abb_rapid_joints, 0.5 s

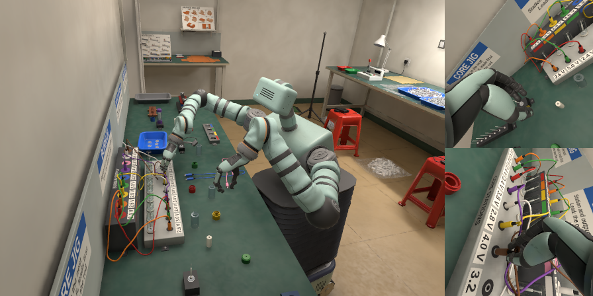R joints 114 79 -85 112 86 -58 33, 634 -187 80, 27 -22 -94, 69 72 2, 3, tips 12 27 105, 20 43 106, 5 41 106. L joints 91 68 -17 108 126 -141 98, 578 251 238, 0 0 -100, -100 7 0, 21, tips 13 -22 105, 20 -56 106, 5 -56 106. Torso joints 71. Base. Camera 965 901 747, -44 -78 -45, -88 47 5
T_ROB_R: MoveAbsJ [113.9,78.5,-85.4,112.1,86.3,-57.5,33.2], vmax, fine, tool0;
T_ROB_R: g_MoveTo 3.2;
T_ROB_R: Set_thumb [11.8,26.7,105.0];
T_ROB_R: Set_index [20.3,43.5,106.0];
T_ROB_R: Set_middle [5.4,41.4,105.7];
T_ROB_L: MoveAbsJ [90.7,68.1,-17.3,107.7,126.0,-141.2,98.0], vmax, fine, tool0;
T_ROB_L: g_MoveTo 21.5;
T_ROB_L: Set_thumb [12.8,-22.1,104.8];
T_ROB_L: Set_index [20.3,-56.1,105.9];
T_ROB_L: Set_middle [5.0,-56.2,105.7];
Set_torso [71.1];
Set_base [0.0,0.0,0.0];

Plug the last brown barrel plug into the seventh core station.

T_ROB_R: MoveAbsJ [113.7,78.6,-85.4,112.1,86.1,-57.3,33.1], vmax, fine, tool0;
T_ROB_R: g_MoveTo 0.0;
T_ROB_R: Set_thumb [13.7,43.4,100.2];
T_ROB_R: Set_index [18.3,35.3,102.7];
T_ROB_R: Set_middle [4.6,36.6,102.2];
T_ROB_L: g_MoveTo 21.7;
T_ROB_L: Set_thumb [12.1,-21.3,104.9];
T_ROB_L: Set_index [20.2,-56.7,105.4];
Set_base [0.1,-0.1,0.0];
